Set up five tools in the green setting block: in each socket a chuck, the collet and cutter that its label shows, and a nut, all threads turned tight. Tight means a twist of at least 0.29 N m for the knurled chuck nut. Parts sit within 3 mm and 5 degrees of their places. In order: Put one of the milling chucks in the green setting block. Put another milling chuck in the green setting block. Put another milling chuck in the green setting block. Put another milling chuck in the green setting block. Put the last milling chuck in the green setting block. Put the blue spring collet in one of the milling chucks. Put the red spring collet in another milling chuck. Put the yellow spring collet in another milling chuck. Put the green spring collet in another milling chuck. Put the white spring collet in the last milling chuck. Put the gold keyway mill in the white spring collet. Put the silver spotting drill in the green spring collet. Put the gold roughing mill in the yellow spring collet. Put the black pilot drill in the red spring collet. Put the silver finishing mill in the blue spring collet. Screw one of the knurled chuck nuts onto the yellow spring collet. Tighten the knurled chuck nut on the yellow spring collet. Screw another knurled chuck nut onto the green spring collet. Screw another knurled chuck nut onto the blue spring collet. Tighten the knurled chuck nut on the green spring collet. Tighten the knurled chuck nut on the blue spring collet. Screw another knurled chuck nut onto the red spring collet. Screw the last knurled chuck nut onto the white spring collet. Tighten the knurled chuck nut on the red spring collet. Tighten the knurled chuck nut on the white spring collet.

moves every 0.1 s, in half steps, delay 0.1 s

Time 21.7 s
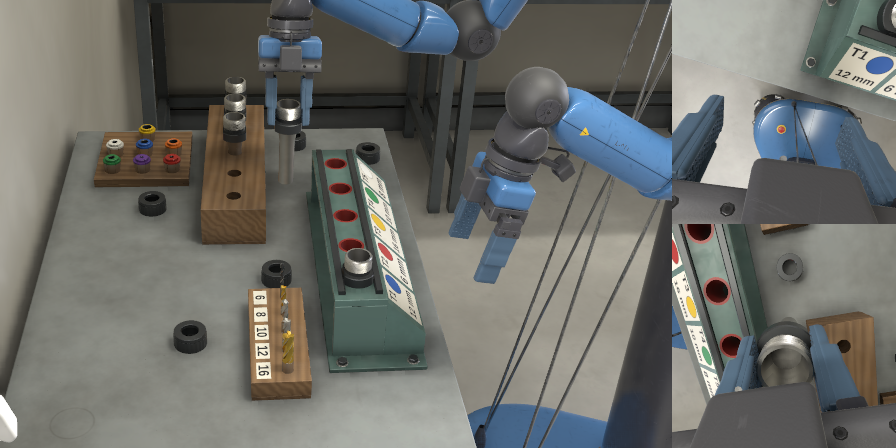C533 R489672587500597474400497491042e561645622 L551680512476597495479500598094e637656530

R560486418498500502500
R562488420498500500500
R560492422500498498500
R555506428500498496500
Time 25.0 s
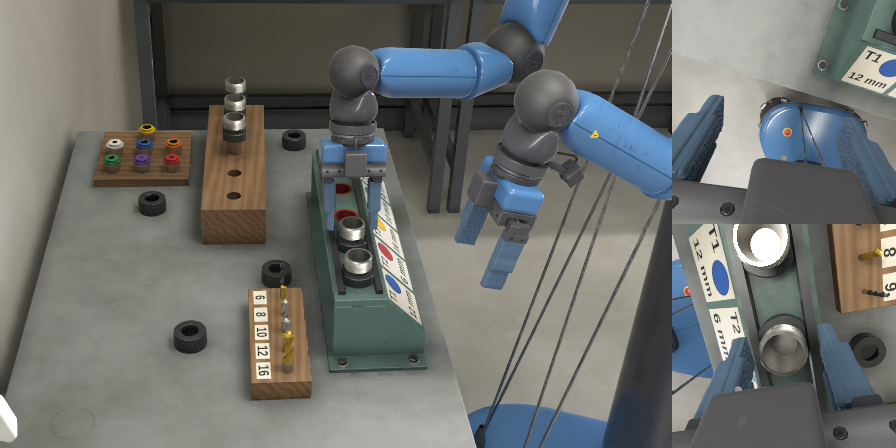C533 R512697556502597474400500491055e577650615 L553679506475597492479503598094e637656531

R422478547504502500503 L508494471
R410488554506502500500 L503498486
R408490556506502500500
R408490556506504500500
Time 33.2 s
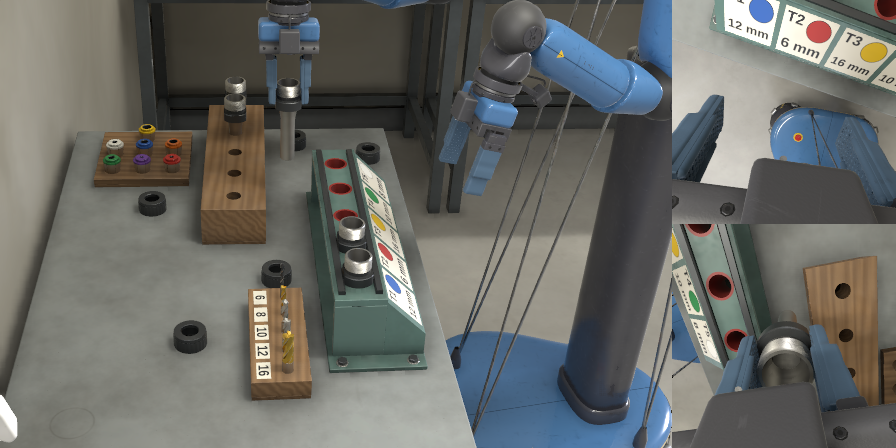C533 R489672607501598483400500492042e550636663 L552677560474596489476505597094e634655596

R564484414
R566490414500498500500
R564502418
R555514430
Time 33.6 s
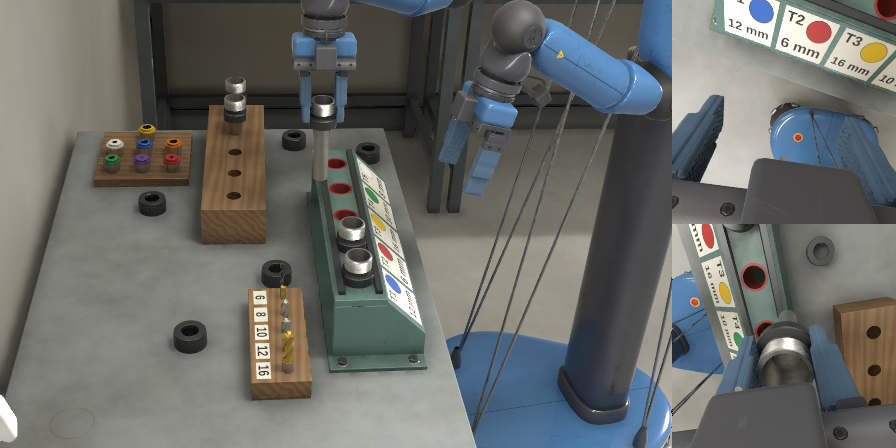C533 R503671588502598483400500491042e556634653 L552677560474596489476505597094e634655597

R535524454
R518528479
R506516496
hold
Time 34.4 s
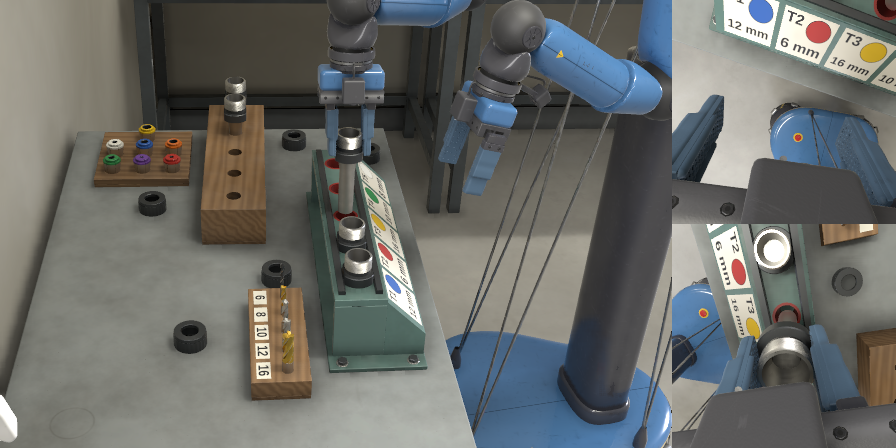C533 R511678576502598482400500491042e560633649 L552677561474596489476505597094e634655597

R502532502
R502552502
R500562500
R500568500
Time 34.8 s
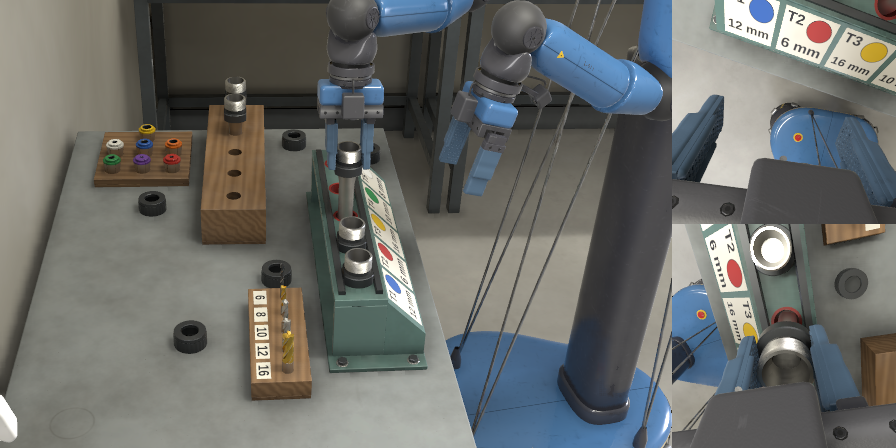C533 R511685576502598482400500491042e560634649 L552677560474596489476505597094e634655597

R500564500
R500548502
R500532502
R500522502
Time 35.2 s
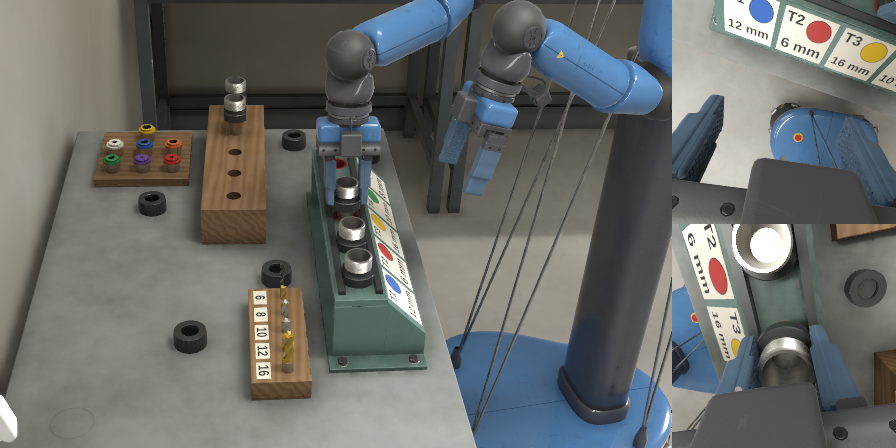C533 R511700576502598482400500491042e560633649 L552677560474596489476505597094e634655597

R500520500500500500513
R500510500
hold
R500500502
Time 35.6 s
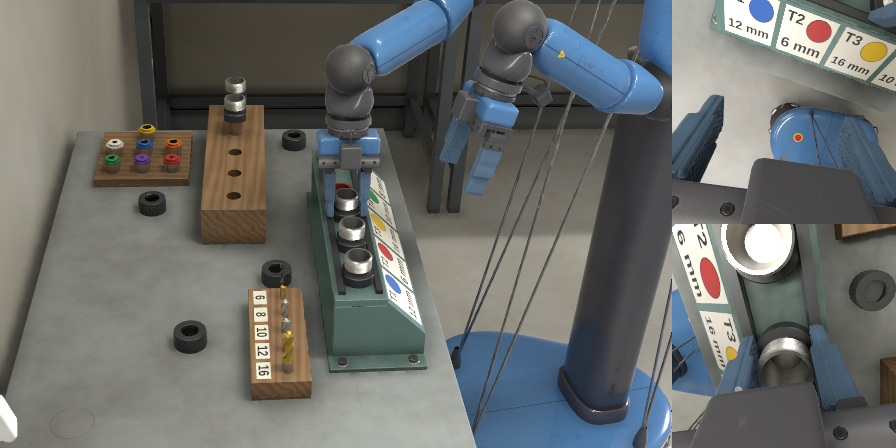C533 R512705576502598482400500491042e559632648 L553677561474596489476505597094e634655597

hold
hold
hold
hold
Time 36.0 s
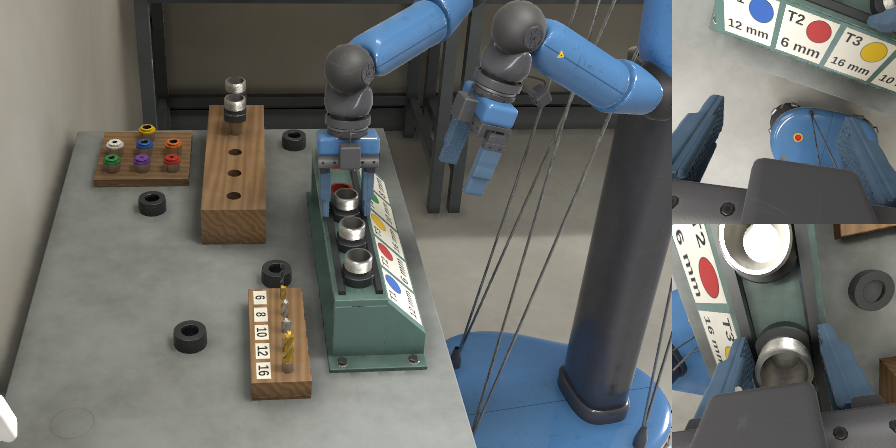C533 R511705576502598482400500491055e559632648 L552677560474596489476505597094e634655597

R502476500
R500452502
R493446514
R484452529
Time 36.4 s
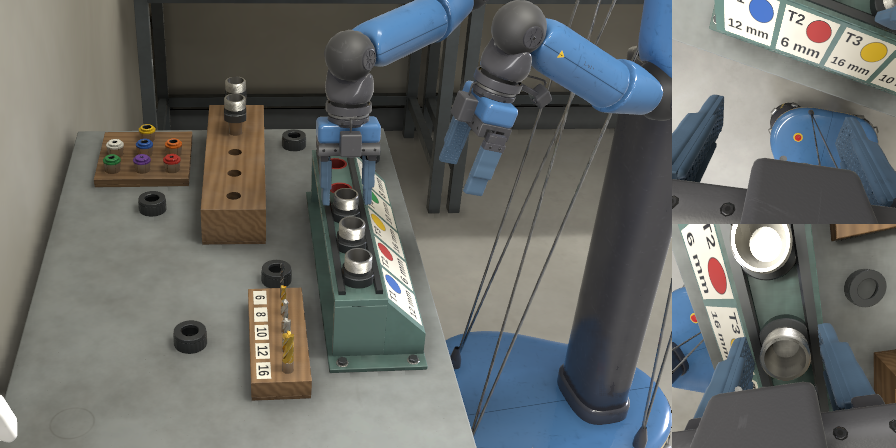C533 R511698577502598482400500491055e560633649 L552677560474596489476505597094e634655597

R468466554
R454484579
R448496588
R445500592502502500503
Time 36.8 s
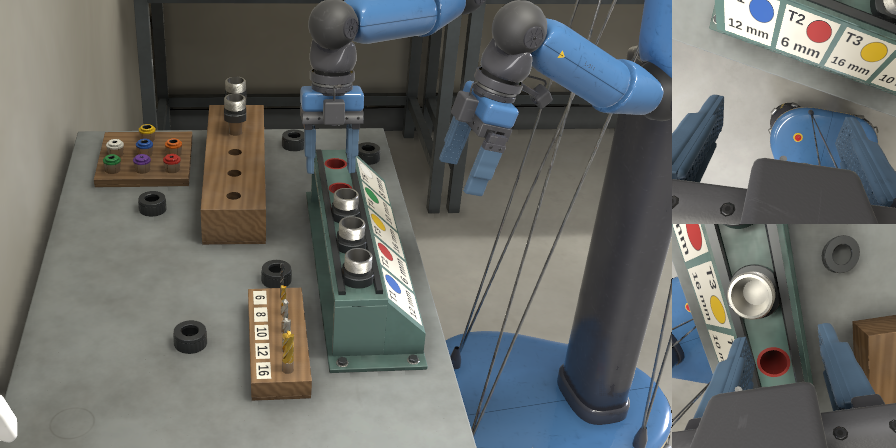C533 R503692590502598482400500491055e559637656 L552677560474596489476505597094e634655597

R445500592
R445500590
R445500590
R447502590
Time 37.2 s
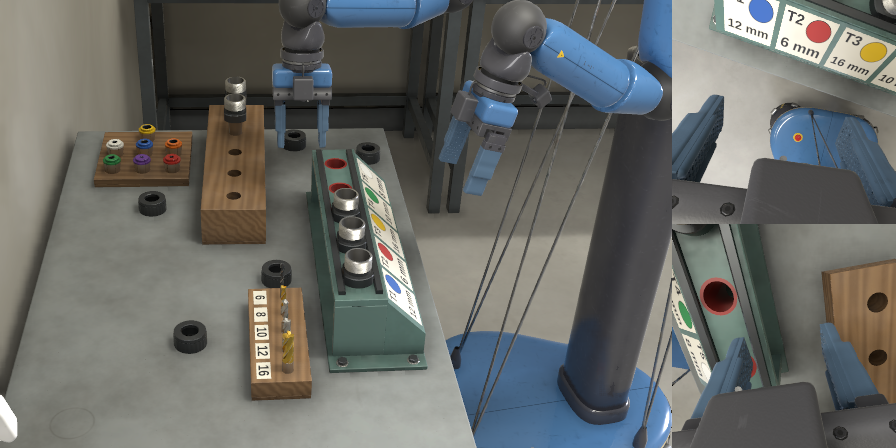C533 R491692611502598483400500492058e556640666 L552677561474596489476505597094e634655597

R447502590
R445500590
R445498590500502500500
R447500590
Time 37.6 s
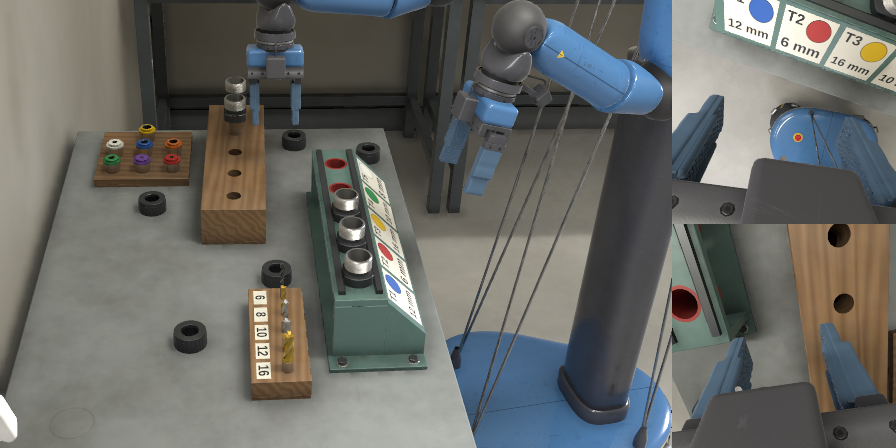C533 R479692631502598483400500492058e551640674 L552677561474596489476505597094e634655597

R447500590
R445500590
R448500588
R452500583
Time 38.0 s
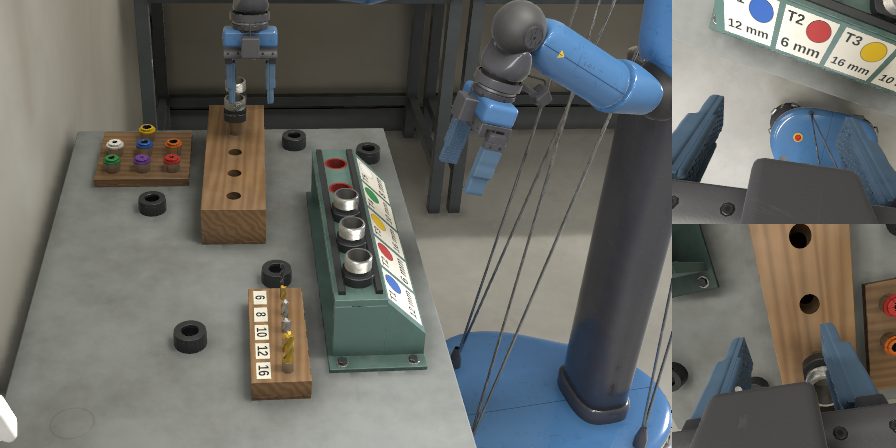C533 R467692651502598482400500492058e544638681 L552677560474596489476505597094e634655597

R463498564
R475498540
R489500519
hold
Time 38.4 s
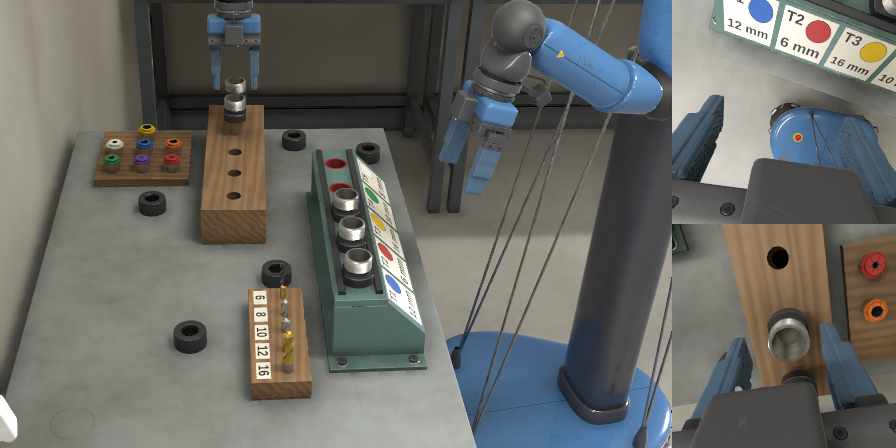C533 R460693664502598482400500492058e538634687 L552677561474596489476505597094e634655597

hold
hold
R500518500
R500538500500502500500
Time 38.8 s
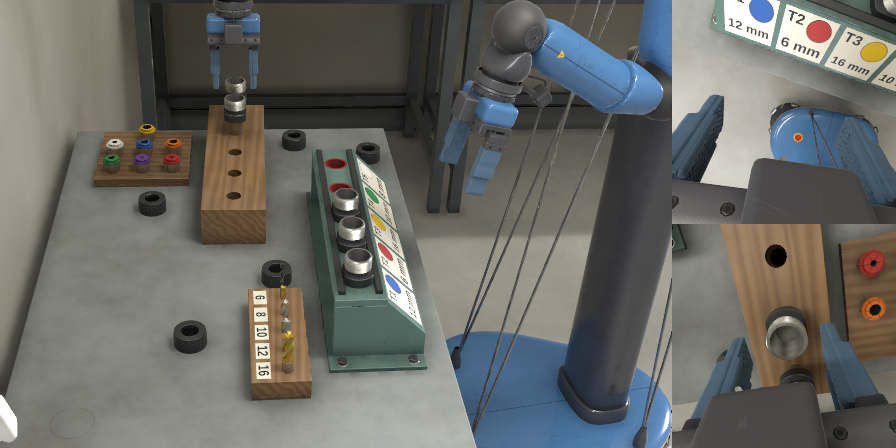C533 R460693664501598483400500493058e538634687 L552677560474596489476505597094e634655597

R500548500
R500550500
R500542500
R502528500
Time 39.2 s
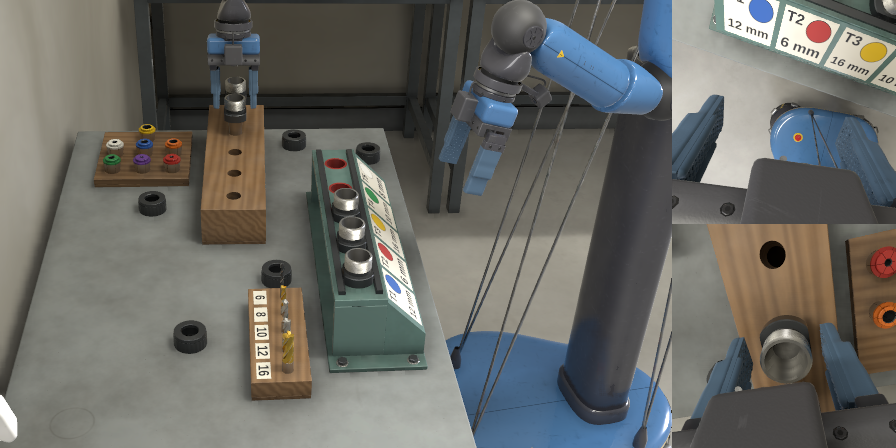C533 R460704664502598483400501493058e537633687 L552677561474596489476505597094e634655597

R502512500
R500502500
hold
R500500500500500502472
hold
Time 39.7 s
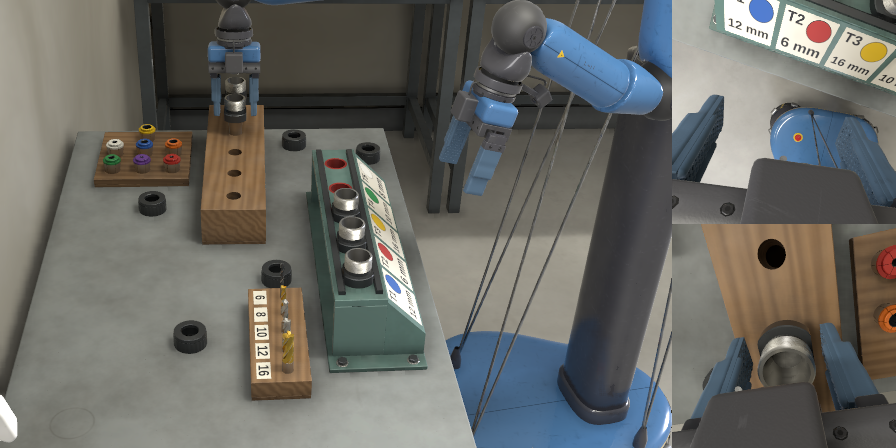C533 R460706664501598483400500493058e536632687 L552677561474596489476505597094e634655597

hold
hold
hold
hold
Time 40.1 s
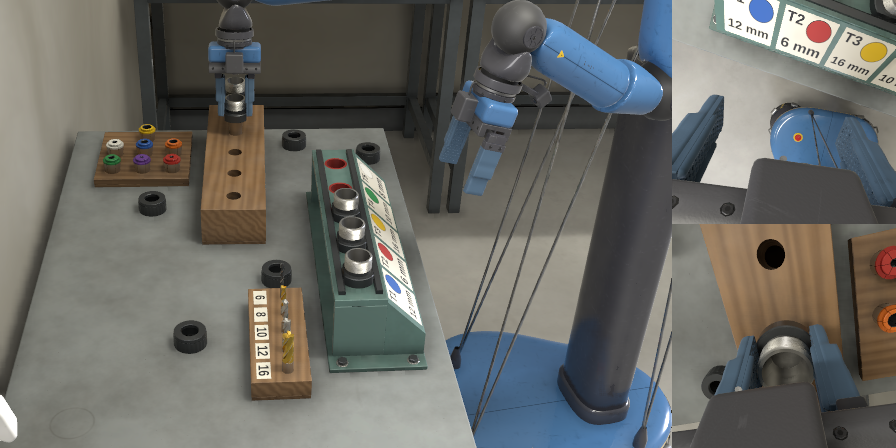C533 R460706664500598483400499493042e537633687 L552677560474596489476505597094e634655597

hold
hold
R500474500
R500446500
R498414500
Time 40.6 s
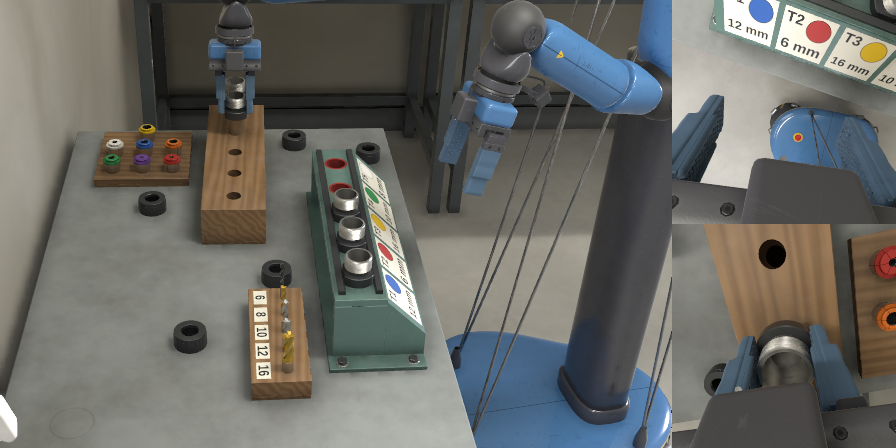C533 R460703664501598483400500493042e537633687 L552677561474596489476505597094e634656597

R502392500
R504392496
R509408489
R525434464500498500500
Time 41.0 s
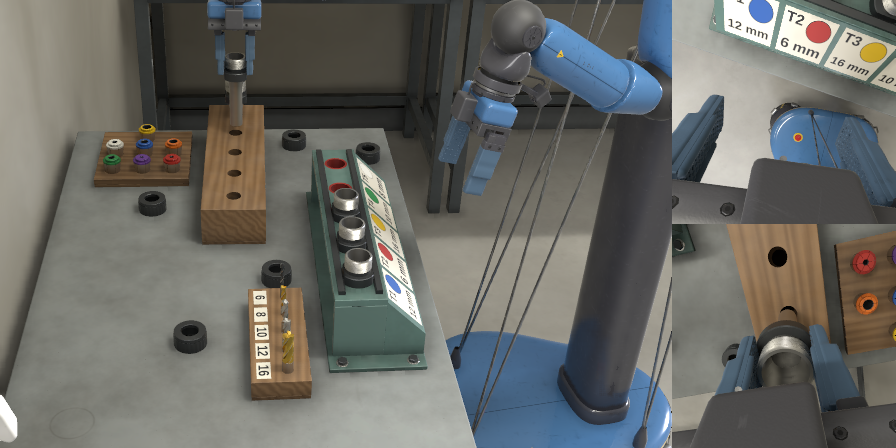C533 R461683663501599483400500494042e539634687 L552677561474596489476505597094e634655597

R542456439
R558472422
R564480414
R566484413
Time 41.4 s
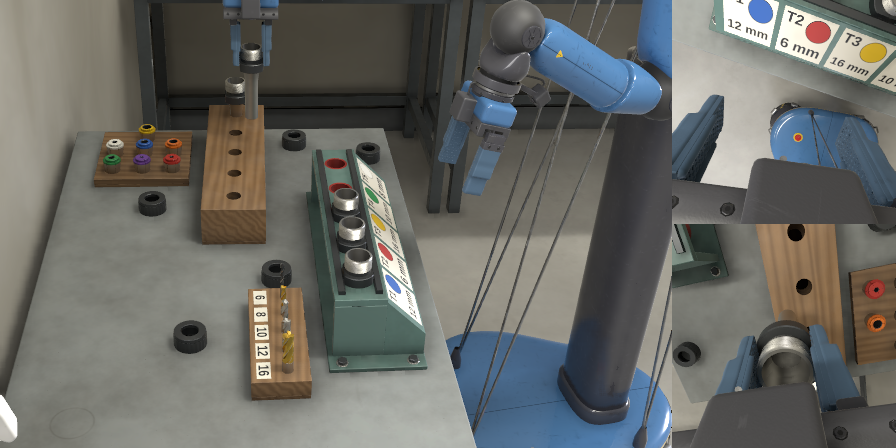C533 R470675649501599483400500493042e543637682 L552677561474596489476505597094e634656597

R566484414
R566484416
R566484416500498500500
R564484416
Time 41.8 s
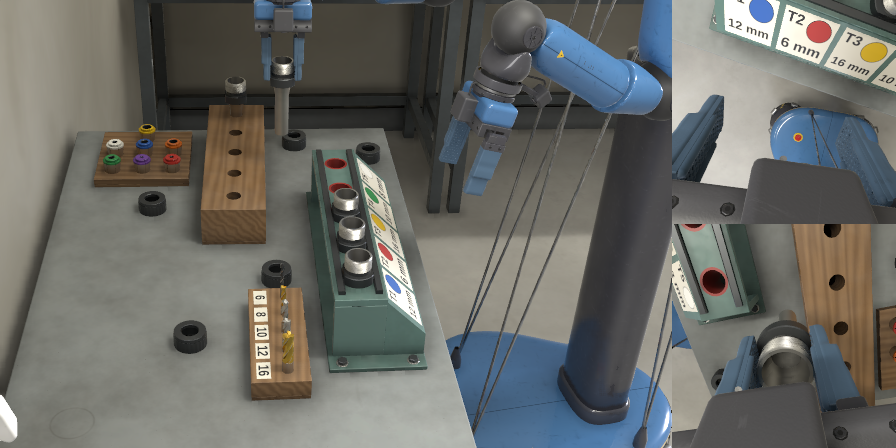C533 R485673630501599483400500493042e551641675 L552677560474596489476505597094e634655596

R564484414
R566486414
R564490416498498500500
R562502420
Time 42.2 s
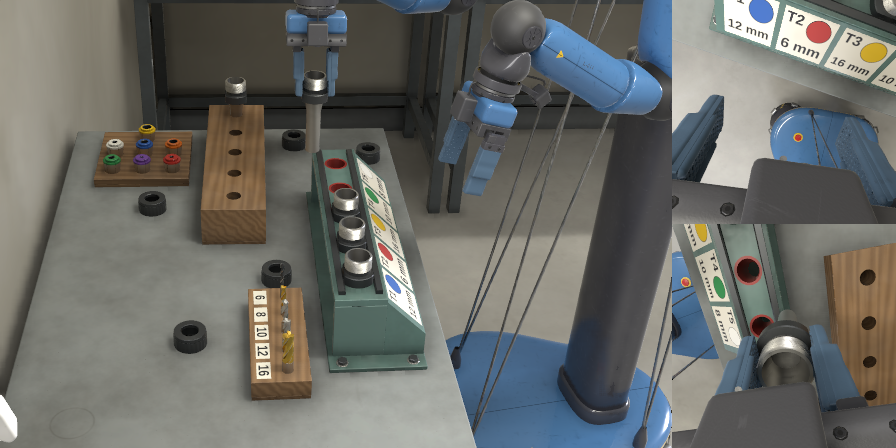C533 R499671611501599483400500492042e557642667 L552677560474596489476505597094e634655597

R555516430
R535526454
R516528479
R504516496
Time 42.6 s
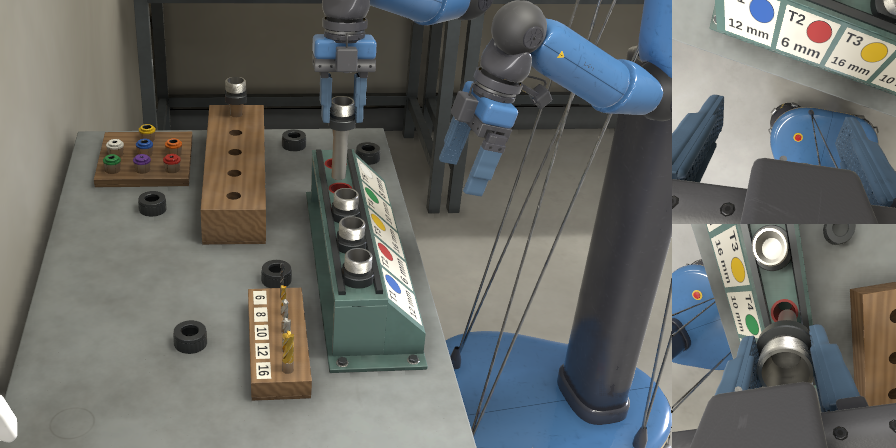C533 R509676598501598483400500491042e562642662 L552677560474596489476505597094e634655596

R502502502
R500494502
hold
hold
hold
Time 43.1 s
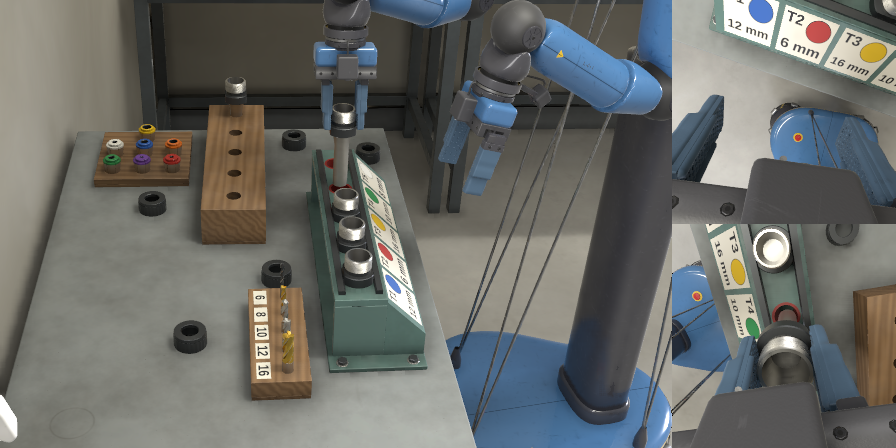C533 R509677598501598482400500491042e563642662 L552677561474596489476505597094e634655597

hold
R500492502
hold
hold
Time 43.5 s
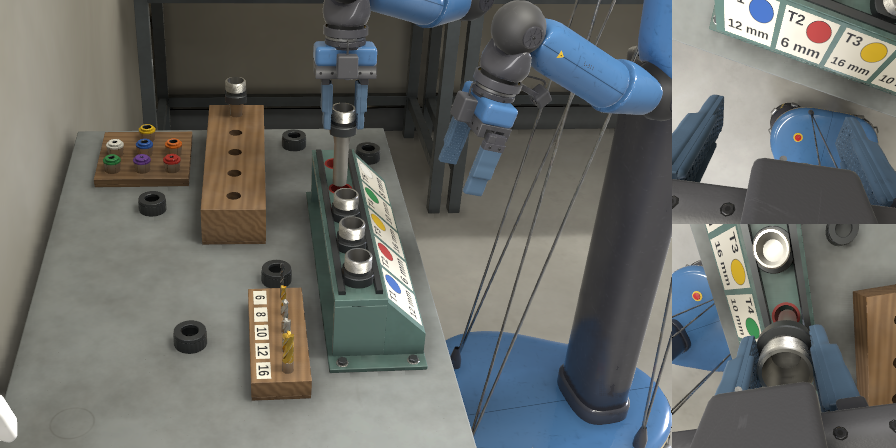C533 R509677598501598482400500491042e563642662 L552677560474596489476505597094e634655597

hold
R504514500
R504536500
R502554500
R500564500
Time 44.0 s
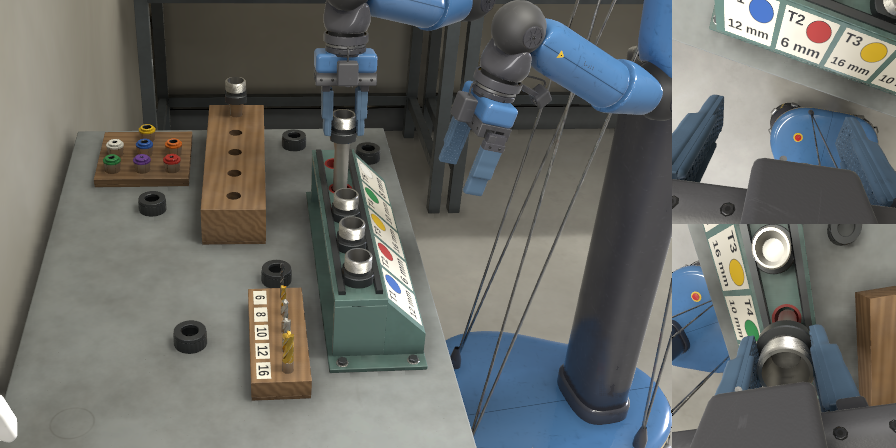C533 R510682597501598482400500491042e564643663 L552677560474596489476505597094e634655597

R500568502
R502566502
R502550500
R502532500
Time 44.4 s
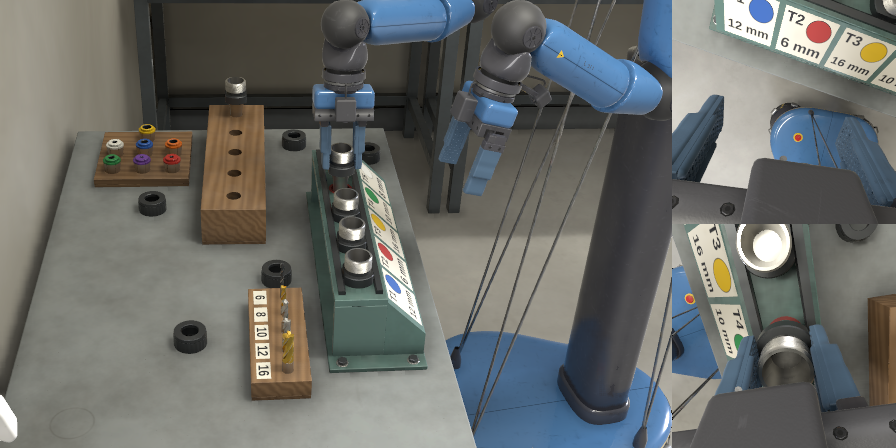C533 R509697597501598482400500491042e565644664 L552677560474596489476505597094e634655597

R500520500
R500520502500500500513
R500510502
hold
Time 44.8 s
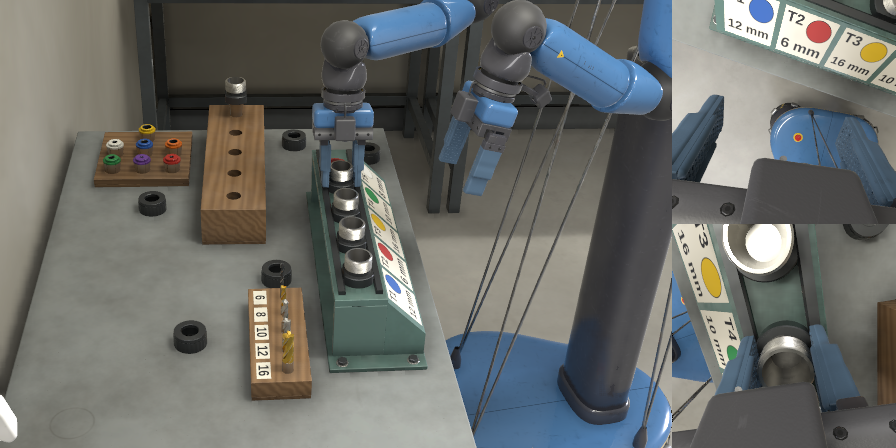C533 R510705597501598482400500491042e565644664 L552677560474596489476505597094e634655597

hold
hold
hold
R502500500
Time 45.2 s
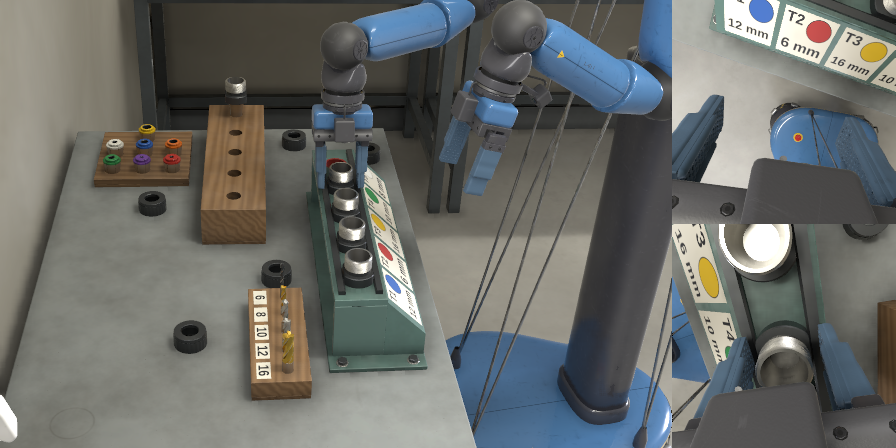C533 R509705597501598482400500491055e565644664 L552677560474596489476505597094e634655597

hold
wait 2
R500476500
R500452502
R493446512
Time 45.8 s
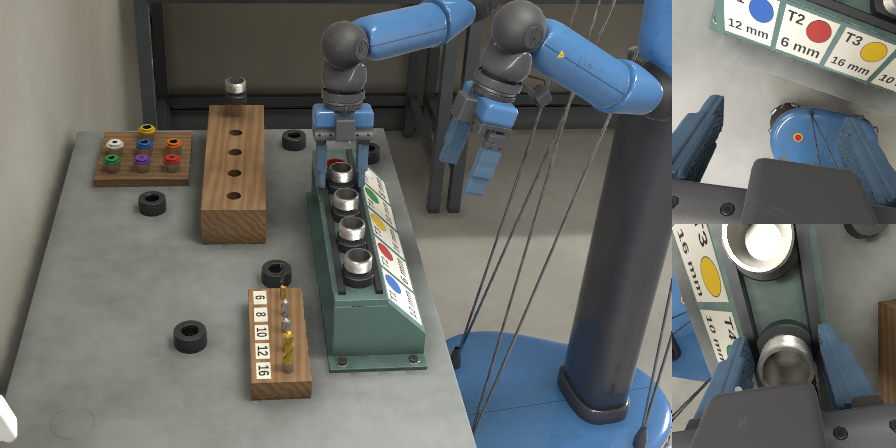C533 R509703597501598482400500491055e565644664 L552677560474596489476505597094e634655597

R484452527
R470466552
R457484575498500500500
R448496588
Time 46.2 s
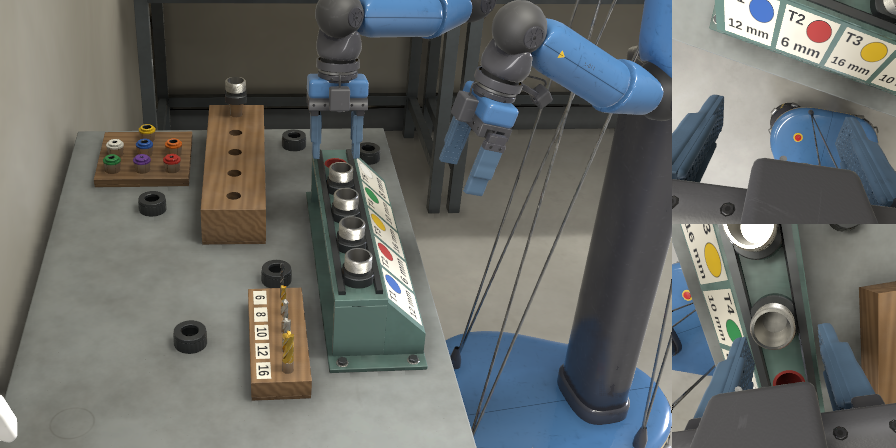C533 R506692604501598482400500491055e564645667 L552677560474596489476505597094e634655597

R445498590498500500503
R446498588498500500500
R448500588498500500500
R448502588498502500500
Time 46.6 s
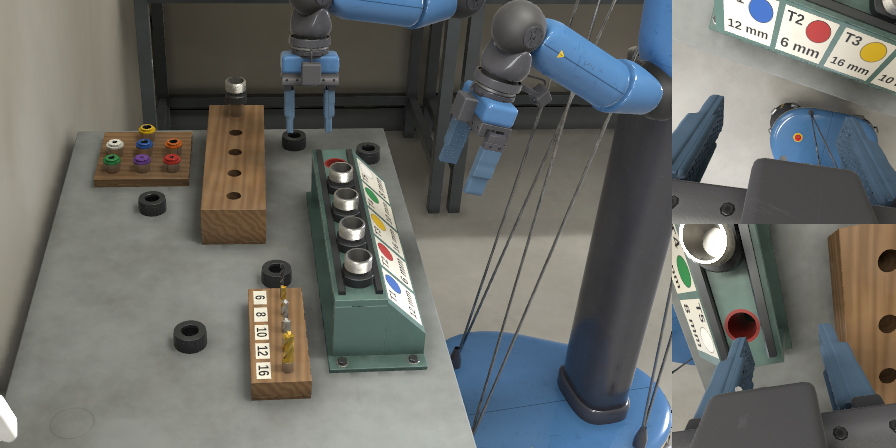C533 R494692624501598480400500491055e561646675 L552677561474596489476505597094e634655597

R448500588498502500500
R448500588498500500500
R448500588498500500500
R446500588498502500500
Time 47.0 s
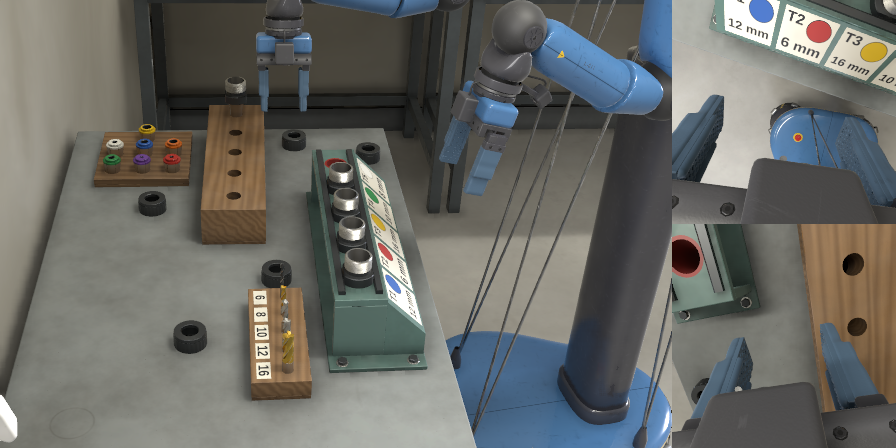C533 R482692643502598478400500492058e556645682 L552677560474596489476505597094e634655597

R445500590498502500500
R447498590498500500500
R448498588498500500500
R448500585
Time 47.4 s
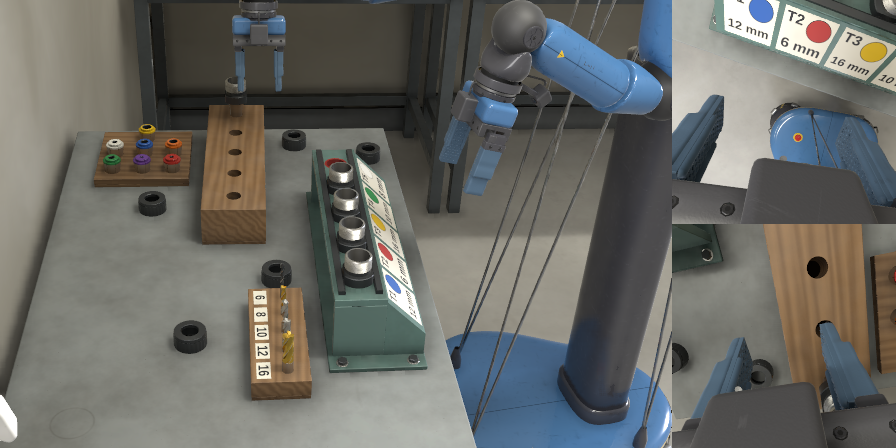C533 R470692664502597476400500492058e548641689 L552677561474596489476505597094e634655597

R452500579498502502500
R464498562
R477498540
R489498519
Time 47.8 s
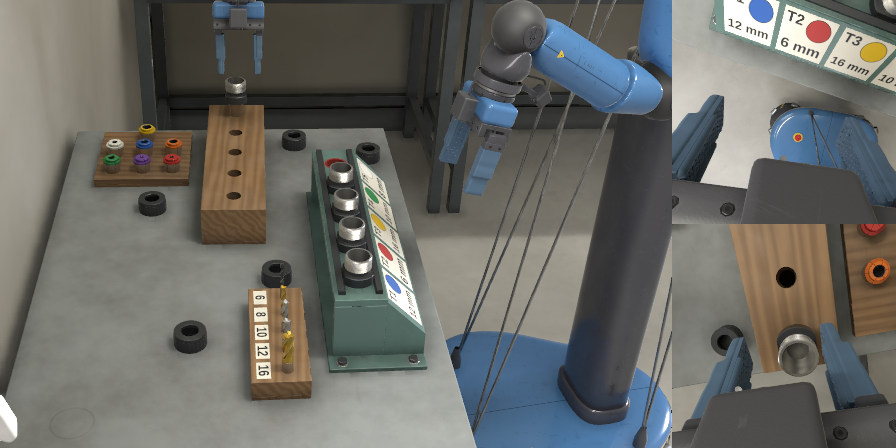C533 R460692680502596474400500493058e539635696 L552677561474596489476505597094e634655597

hold
hold
hold
hold
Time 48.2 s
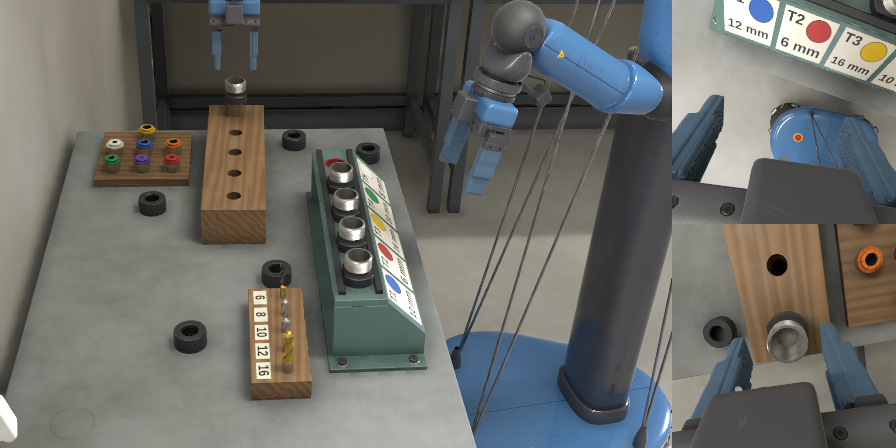C533 R458692683501597474400500493058e538634697 L552677560474596489476505597094e634655597

hold
R500500500
R500502500
hold
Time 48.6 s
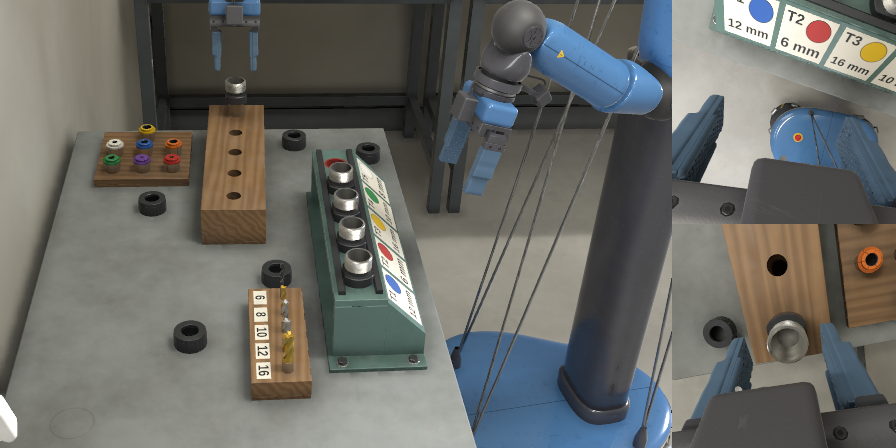C533 R458692683501597474400500493058e538634697 L552677561474596489476505597094e634655597

hold
hold
R500516500
R500536502
R500548502
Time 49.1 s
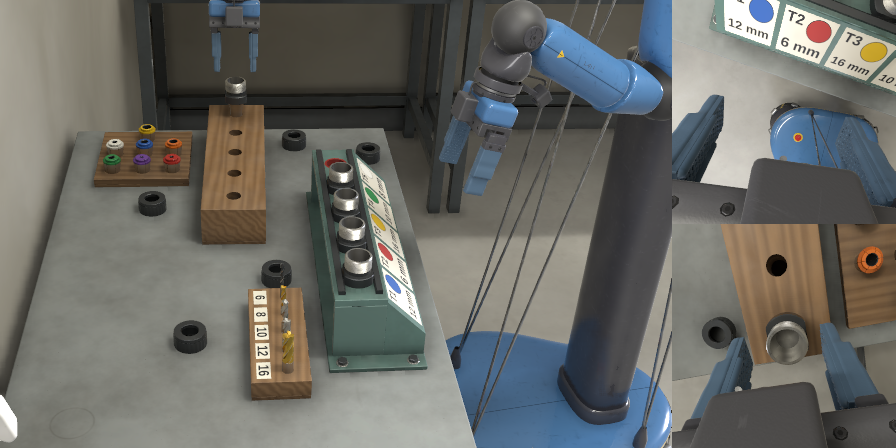C533 R458694683501597474400500493058e537634697 L552677560474596489476505597094e634655597

R500550500500500500500
R500542500
R500528500
R500512500
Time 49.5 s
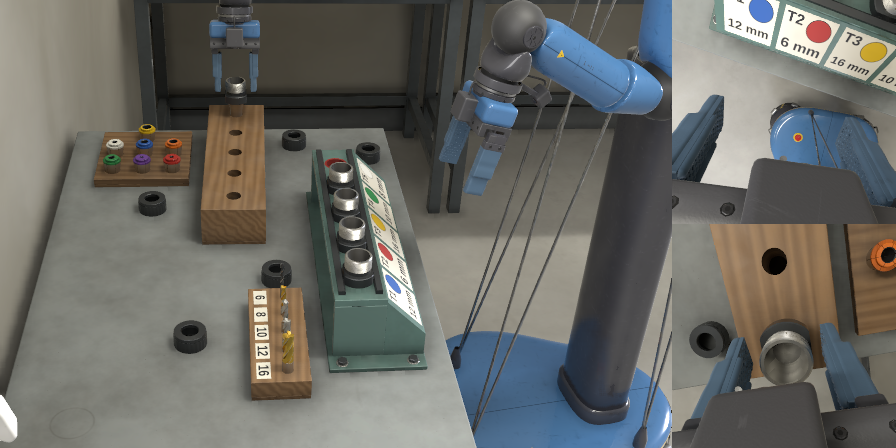C533 R458704683502597474400500493058e536633697 L552677561474596489476505597094e634655597

R500502500
hold
R502500500500500500472
hold
hold
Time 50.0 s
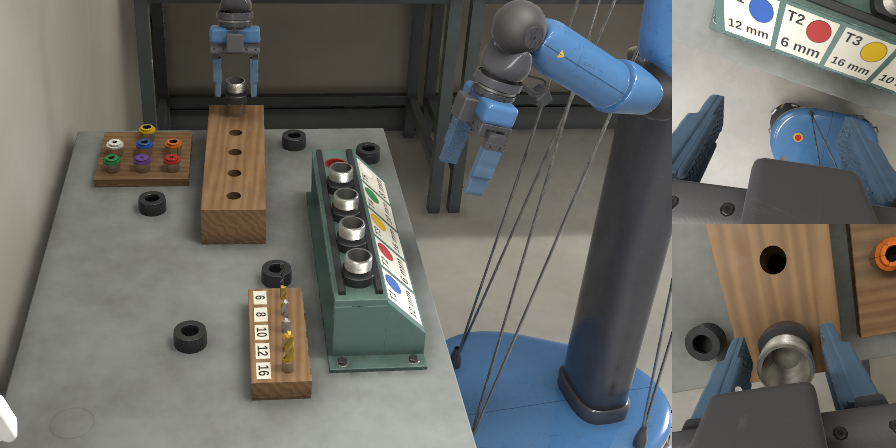C533 R458706683502597474400500493058e536632697 L552677561474596489476505597094e634655597

hold
hold
hold
hold
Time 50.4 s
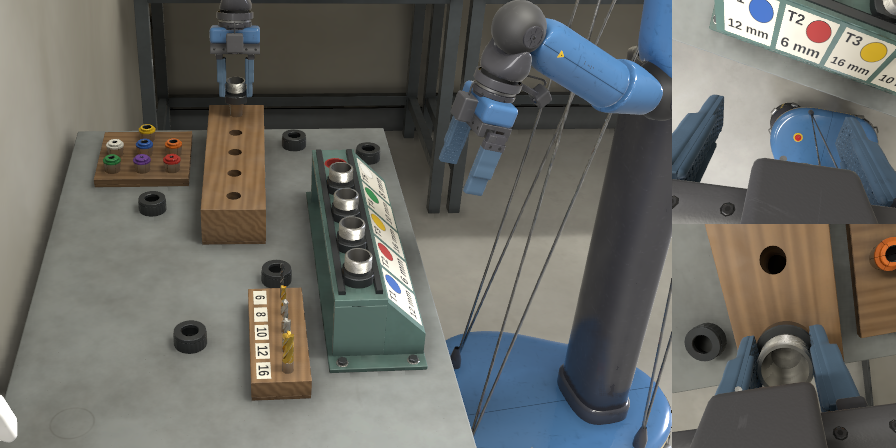C533 R458706683502597474400500493042e536632697 L552677561474596489476505597094e634655597

hold
R500474500
R500446500
R498416500
R502394500
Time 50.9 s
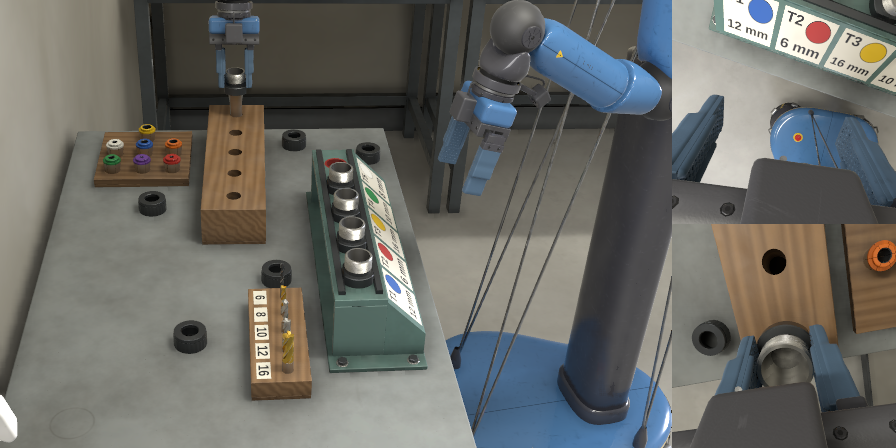C533 R458699683502597474400500493042e537633697 L552677561474596489476505597094e634656597

R504392496500500502500
R507408488500500504500
R525434466
R542456443
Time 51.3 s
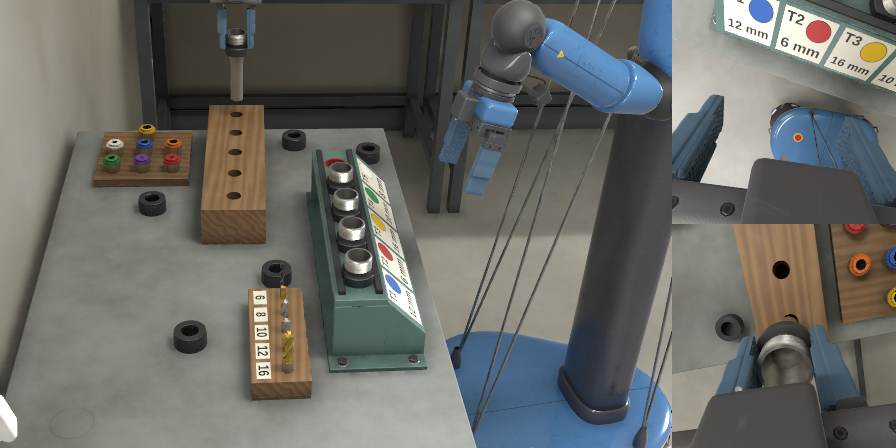C533 R460679681500597474400499493042e538634697 L552677561474596489476505597094e634655597

R555474426500498500500
R564480416
R568484415
R566484414498498502500
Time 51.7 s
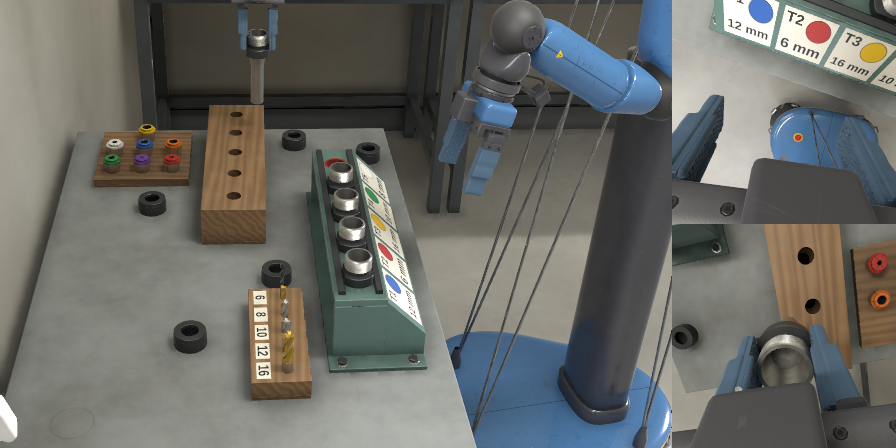C533 R472674664501597475400499492042e546641691 L552677561474596489476505597094e634656597

R564484416
R564484416498500504500
R562484416498500504500
R564484416498498504500
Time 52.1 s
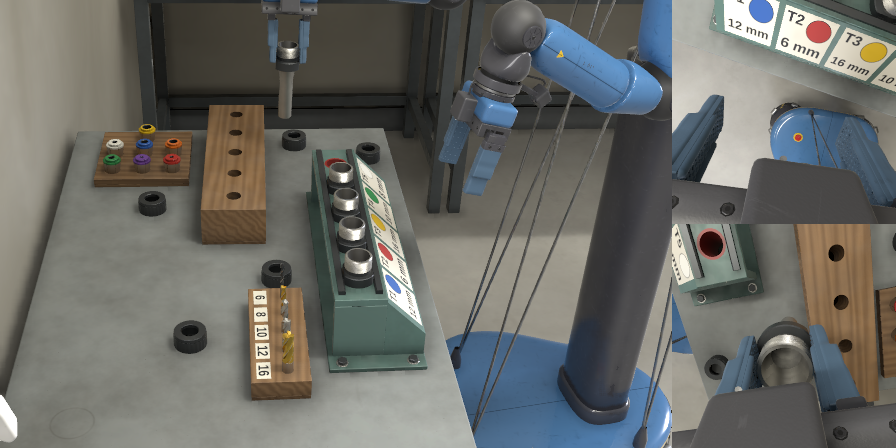C533 R487672646498596474400496492042e556646684 L552677561474596489476505597094e634655596

R566486414498498502500
R566490416498500498500
R562502422500500496500
R553516432502498494500
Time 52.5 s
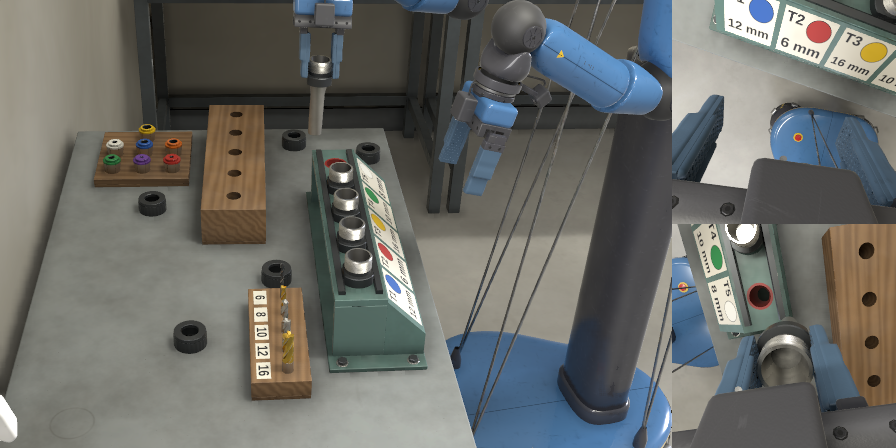C533 R501670627499596473400496492042e564648679 L552677560474596489476505597094e634655596

R537526457502498494500
R517528481500500496500
R504516496
R500502500
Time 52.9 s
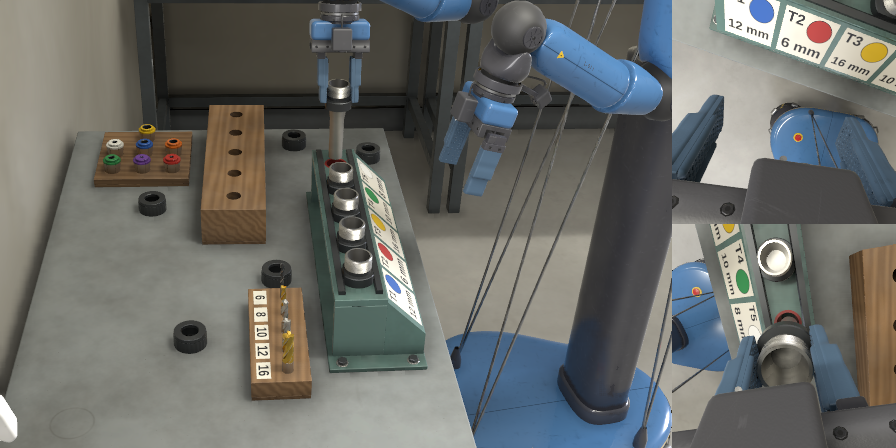C533 R508677618502597474400500491042e567649676 L552677560474596489476505597094e634655596

hold
hold
hold
hold
